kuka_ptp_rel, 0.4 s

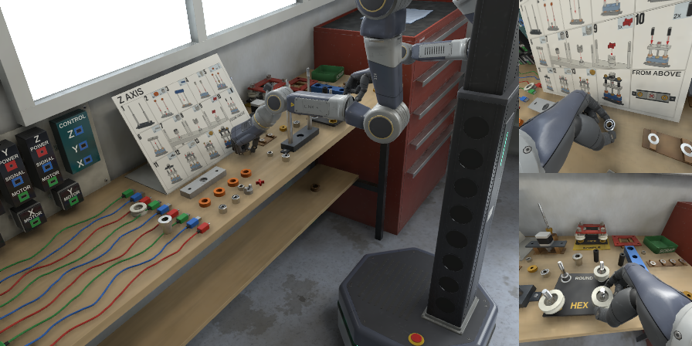R joints -12 -32 14 110 29 -32 19, 363 -173 56, 23 51 -83, 93 -38 2, 22, tips 16 20 124, 15 70 126, 6 44 66, -10 42 59, -21 41 54. L joints -3 -1 9 88 -9 -47 44, 499 246 18, 22 -26 -94, -77 -64 0, 11, tips 15 -26 125, 16 -61 127, 6 -44 74, -10 -40 66, -21 -40 59. Torso joints 669. Base. Camera -366 1196 698, 56 -65 -51, -79 -61 -8

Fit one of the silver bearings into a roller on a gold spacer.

R: PTP_REL {A1 -0.32, A2 0.26, A3 -0.11, A4 -1.64, A5 0.49, A6 1.37, A7 -0.61}
R: GRIP(6.8)
L: GRIP(0.0)
L: SET_thumb({thumb_x 1.0, thumb_y -9.0, thumb_z -2.8})
L: SET_index({index_x 1.5, index_y 7.6, index_z -3.4})
L: SET_middle({middle_x -0.2, middle_y 0.0, middle_z -3.9})
L: SET_ring({ring_x 0.0, ring_y 0.1, ring_z -2.3})
L: SET_little({little_x -0.3, little_y 0.0, little_z -3.2})
